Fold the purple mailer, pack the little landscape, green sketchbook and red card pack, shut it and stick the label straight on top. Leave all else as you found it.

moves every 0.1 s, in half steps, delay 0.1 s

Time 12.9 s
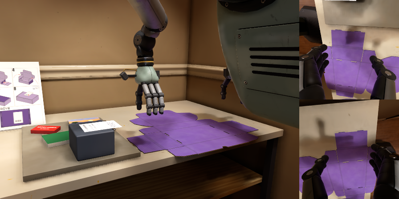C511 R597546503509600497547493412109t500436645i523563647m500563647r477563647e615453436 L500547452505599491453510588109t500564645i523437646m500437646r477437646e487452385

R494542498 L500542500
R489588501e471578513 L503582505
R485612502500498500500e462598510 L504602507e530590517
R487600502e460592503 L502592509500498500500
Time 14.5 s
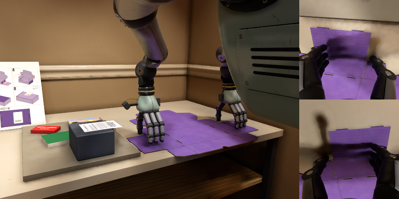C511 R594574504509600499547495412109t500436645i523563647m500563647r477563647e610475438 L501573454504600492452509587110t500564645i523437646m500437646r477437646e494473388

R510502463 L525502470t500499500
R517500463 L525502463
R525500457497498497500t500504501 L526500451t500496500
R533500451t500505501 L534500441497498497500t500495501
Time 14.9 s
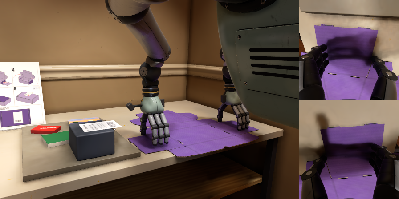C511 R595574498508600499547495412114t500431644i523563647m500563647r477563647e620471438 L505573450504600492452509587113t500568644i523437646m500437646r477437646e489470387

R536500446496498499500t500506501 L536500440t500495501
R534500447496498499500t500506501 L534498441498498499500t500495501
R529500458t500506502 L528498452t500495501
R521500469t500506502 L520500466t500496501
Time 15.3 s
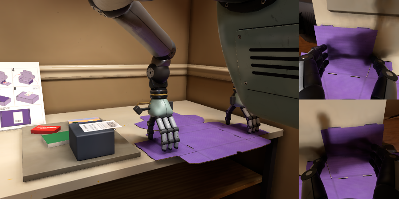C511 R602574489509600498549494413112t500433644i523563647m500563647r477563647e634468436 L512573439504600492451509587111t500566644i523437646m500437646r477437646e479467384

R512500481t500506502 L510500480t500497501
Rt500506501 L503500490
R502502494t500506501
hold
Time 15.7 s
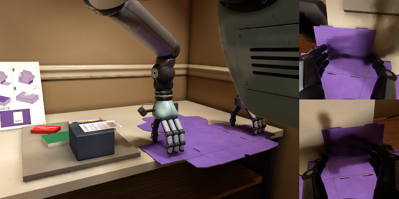C511 R605574485509600498549494413110t500435645i523563647m500563647r477563647e639467435 L515573434505600492451509587109t500564645i523437646m500437646r477437646e477467383

R502496494t500503501i500498500m500498500r500498500 L499496498499496496500t500499500i500502500m500502500r500502500
R499464496498506499500t500501500i500495500m500495500r500495500 L494478500500476485500t500500501i500506500m500506500r500506500
R490432497501514502500t500499500i500492500m500492500r500492500 L487456502501454475500t500501500i500509500m500509500r500509500
R471446485504532509500i500490500m500490500r500490500 L481454507502444470500i500511500m500511500r500511500
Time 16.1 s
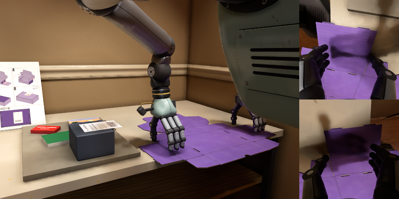C511 R605569485508600498546494411105t500437645i523560647m500560647r477560647e639466434 L515570435512599493441513580105t500563645i523441646m500441646r477441646e473467382

R453482468504552514500i500489500m500489500r500489500 L482466512503442468500i500511500m500511500r500511500
R435504457506560516500i500488500m500488500r500488500 L482482520503444468500i500512500m500512500r500512500
R426506452507560519500i500488500m500488500r500488500 L480490527503444468500i500512500m500512500r500512500
R428506452507560519500i500488500m500488500r500488500e516514494 L476494535503444468500t500494500i500502500m500502500r500502500
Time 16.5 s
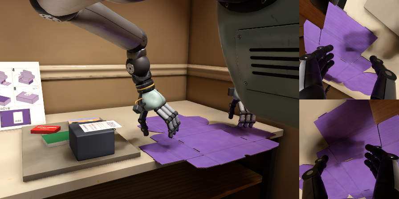C511 R593565478497600501511502401094t500435645i523547647m500547647r477547647e645465432 L511563439536593506418528549093t500564645i523454646m500454646r477454646e456472372

R436502455507560519500i500488500m500488500r500488500 L472494540503444468500t500480501i500506500m500506500r500506500
R455500454507560519500t500514501i500497500m500497500r500497500 L468494545503444468500t500493500i500502500m500502500r500502500
R474498451507560519500t500508500i500499500m500499500r500499500 L467496551502444470500t500494499i500505500m500505500r500505500
R487496444507560519500t500510500i500498500m500498500r500498500 L468496553502444470500t500497499
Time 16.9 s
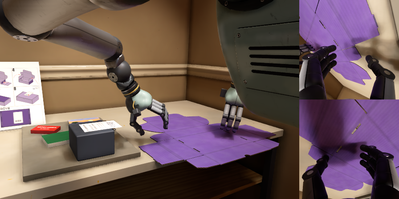C511 R581566469486598511465506407079t500440646i523536647m500536647r477536647e651469430 L505562449550582526414549513076t500554646i523460646m500460646r477460646e446482362

R494496434505560518500t500508499i500496500m500496500r500496500 L470496554505444468500t500492499e484546470
R498496427508560517500t500510499 L471496552505442468500t500490500
R502496421508560517500t500511500e527506485 L473496551504444470500t500493500
R506496423507560519500t500512500 L476498547504444470500t500494500
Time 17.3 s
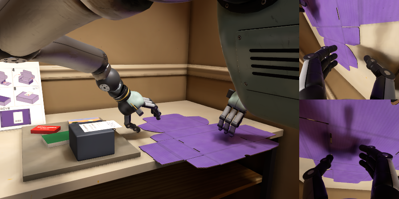C511 R579565455481595525427503432066t500450645i523534647m500534647r477534647e660473425 L499562462552569550429568479067t500547645i523462646m500462646r477462646e442492355

R509496426507560519500t500512500 L480498542505442468500t500495500
R509498432506560516500t500503500i500498500m500498500r500498500 L486500535503442468500t500495500
R506500441506558516500t500515498i500491499m500491499r500491499 L492500529504444470500t500489499i500506500m500506500r500506500
R503518453506550514500t500501500i500501500m500501500r500501500 L505514520503450474500t500499500i500500501m500500501r500500501
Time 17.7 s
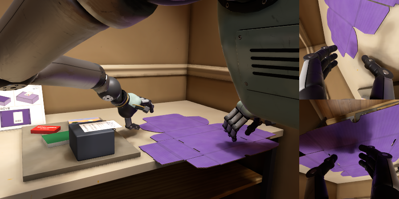C511 R581565440483591538405494470055t500460645i523532647m500532647r477532647e663474424 L494561472540557571461581457062t500542645i523462646m500462646r477462646e442503350

R502536465505540512500t500504500i500502500m500502500r500502500 L515524515502460478500t500499500i500499500m500499500r500499500
R501542484502524507500 L514518508503478488500
R501540496t500501500 L506506502503492497500
R500536500e500514500 L503498497t500501500
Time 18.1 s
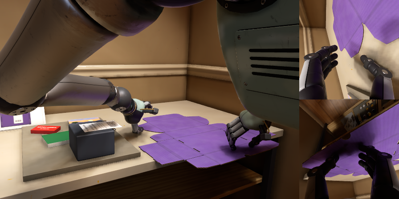C511 R581572434486588545401487494050t500465645i523532646m500532646r477532646e655480428 L495565475529552581483586451059t500539645i523462647m500462647r477462647e446513347

R501534498 L506498500
R500522500 L526496518e519496528
L548494537e536496548
L560490546
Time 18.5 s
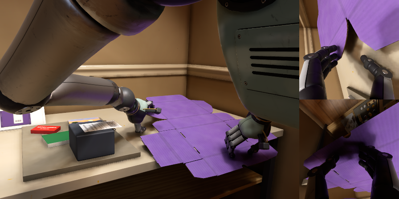C511 R581578434486589544401488494050t500465645i523532646m500533646r477533646e656483427 L499565478529551581483586452060t500539645i523462647m500462647r477462646e448513349

R500492500 L558492544
R496458505506502502500i500501501 L535494524
R491428516513502504500 L510496507
R479438546523504507500
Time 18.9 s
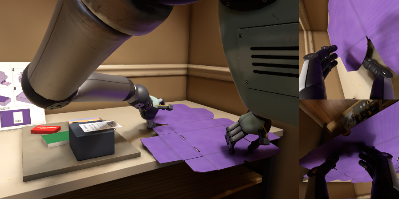C511 R581572436485587547401486494050t500465645i523533647m500533646r477533646e656481427 L509564485529552581483586451060t500540645i523462646m500462646r477462646e456513358

R468470576529506508500
R474498578527504508500i500499500 L499498498
R487510561523502507500
R495514553523502509500
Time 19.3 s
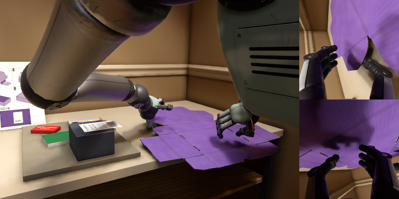C511 R576567451482576562402482494050t500465645i523533647m500533646r477533646e655481428 L508564485529551581483586451060t500540645i523462646m500462646r477462646e456513358

R498518545521502508500
R501532525
R500540506506500502500 L501496496503504503500
R501530498 L509488490515516515500
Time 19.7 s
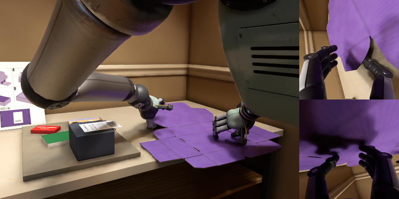C511 R575572459481568571402479494050t500465645i523533646m500533646r477533646e660483424 L509564485529551581482586452061t500541645i523462646m500462646r477462646e456513358

L518480487524526526500t500498500
L520478487527530531500
R501526498 L523474486527532529500t500497500
L521472479525534528500t500496500
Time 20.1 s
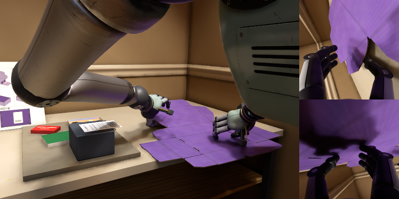C511 R576572459481567572403478494049t500466644i523534646m500533646r477533646e661483424 L512560482535543583459587472063t500542645i523462646m500462646r477462646e454512356

Rt500499501i500498501 L520470474525536530500e473470494
L518470472525536530500t500495500e474466497
L521470471525536530500t500494500
Rt500499502i500498502 L521476471524534526500
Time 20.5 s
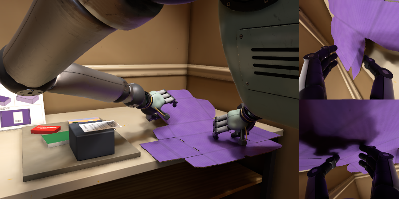C511 R575572459481567572403478494049t500466644i523534646m500533646r477533646e661483424 L516554477548537579436577503063t500542645i523462646m500462646r477462646e448507355

L521478469526534524500t500493500
Ri500497502 L520480468526532524500
L524480465528536527500
L532478453534544533500t500493499
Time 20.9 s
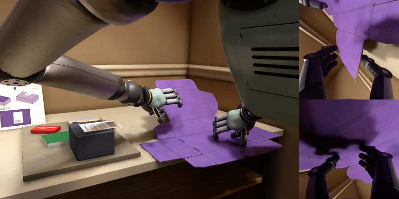C511 R575572459481567572403478494049t500466645i523533647m500533646r477533646e661483424 L521549469560533573427559534061t500541645i523462646m500462646r477462646e444502353

L538480440538552536500
L542484433538554536500e486454504
L542494433537550531500e490458505
L540506432539544530500
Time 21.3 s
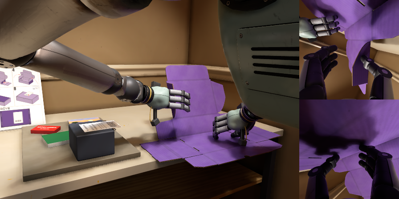C511 R575572459481567572403478494050t500465645i523533647m500533646r477533646e661483424 L529545456576533556435526572060t500539645i523462646m500462646r477462646e441494353

L538520432542538529500
L531532436544534527500t500502500
L526540437543532523500t500504500
Rt500498500 L523548440540528520500
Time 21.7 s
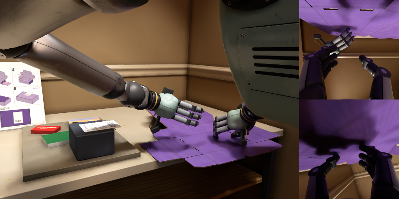C511 R576572459481567572403478494049t500466645i523534647m500533646r477533646e661483424 L537550441583534544457488590056t500536645i523462646m500462646r477462646e439490352

L521546450531520515500t500503500
Ri500497501 L513526475516508509500
L501500504498498499500
L481462544471482485500e500486506
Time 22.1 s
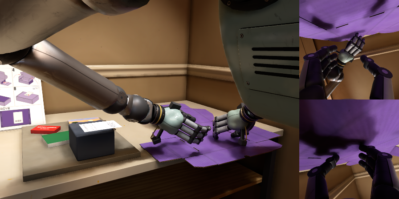C511 R575572459480567572403478494050t500465645i523533647m500533646r477533646e661483424 L541557433585534541470468590059t500539644i523462646m500462646r477462646e439492351

L469442572453472476500e500480508
L467454572455470477500e502490507
L473474559462474479500
Rt500499501 L474482553466474480500
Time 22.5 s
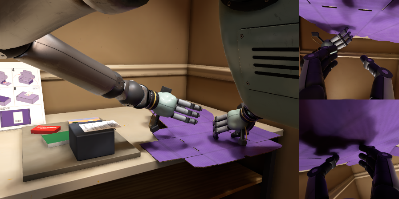C511 R575572459480567572403478494050t500465645i523533647m500533646r477533646e661483424 L535548446582534547450501586059t500539644i523462646m500462646r477462646e439490352

L474486553467472478500
L475498551469468477500
L473508551470462475500
L471512552468458472500
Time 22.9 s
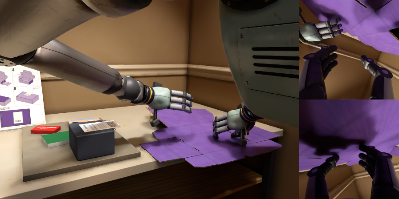C511 R575572459480567572403478494050t500465645i523533647m500533646r477533646e661483424 L529546457576532557435530570059t500539644i523462646m500462646r477462646e441493353

L471514552468458472500
L471514550470458473500e513522506
L458512538473464478500t500503500i500498500m500498500r500498500e504512499
L423510499485480487500e476502466
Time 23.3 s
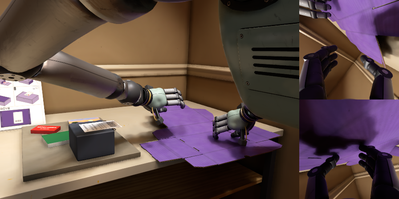C511 R575572459480567572403478494050t500465645i523533647m500533646r477533646e661483424 L522548468562533571427558537060t500539644i523462646m500462646r477462646e443500353

Rt500499501 L403510468e458492444
Rt500499501 L433506472
Ri500497500
L503500503
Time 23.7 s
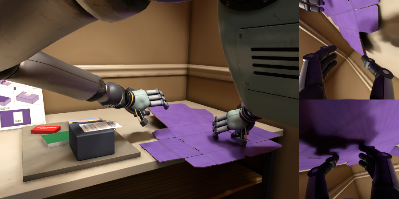C511 R575572459481567572403478494050t500465645i523533647m500533646r477533646e661483424 L507550464560533573428561531064t500541644i523460646m500460646r477460646e437499345

Rt500500501
hold
Ri500497501
L501500504
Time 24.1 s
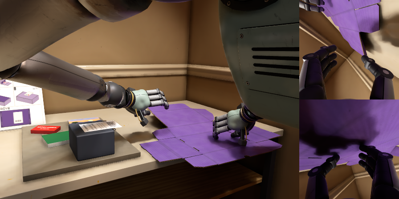C511 R575572459481567572403479494049t500466645i523534646m500533646r477533646e660484424 L507550465560533573427561531064t500542644i523460646m500460646r477460646e438499345

hold
Ri500496501 L501502504
hold
Rt500498501
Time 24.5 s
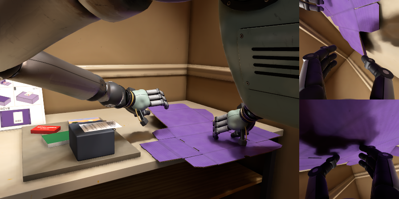C511 R575572459481567572403479494049t500466645i523534646m500533646r477533646e660484424 L507550465560533573427561531064t500542644i523460646m500460646r477460646e438499346

hold
L485502508488490490500t500502500i500498500m500498500r500498500
L460508522470478475500
L461512543459470468500
L481518565458468465500
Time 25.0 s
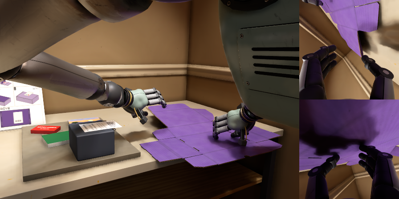C511 R575572459481567572403478494049t500466645i523534646m500533646r477533646e660484424 L503551467557536574431570519066t500542644i523459646m500459646r477459646e438500346

Rt500498500i500496501 L506522574458468465500
L516528573456468466500
L525538559466474474500
L532552542483486487500
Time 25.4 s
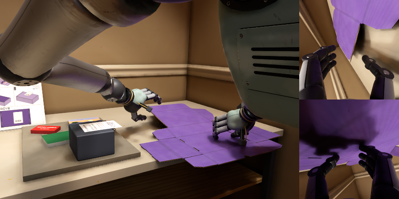C511 R575572459481567572403478494050t500465645i523533646m500533646r477533646e661484424 L502556482550546574453586479067t500543644i523459646m500459646r477458646e448502357

L541550537493494496500
L555526541
Rt500499501 L554510536e553498540
L542504527
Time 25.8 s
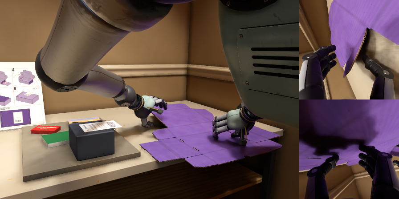C511 R575572459480567572403478494050t500465645i523533646m500533646r477533646e661483424 L511564491549548573460586469067t500543644i523459646m500459646r477458646e462507367

L531500521
Rt500499501 L528498518
L526474503512512510500
L523440479528528525500
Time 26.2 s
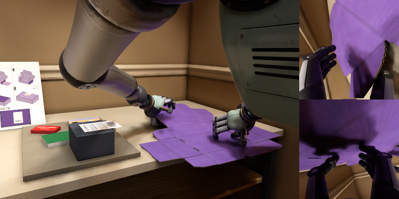C511 R575572459480567572403478494050t500465645i523533646m500533646r477533646e661484424 L519565496548548573460586469067t500543644i523459646m500459646r477458646e469506372

L521430464535536529500
L518450459532534526500t500500501
L518468459527530522500
L517472461527530520500
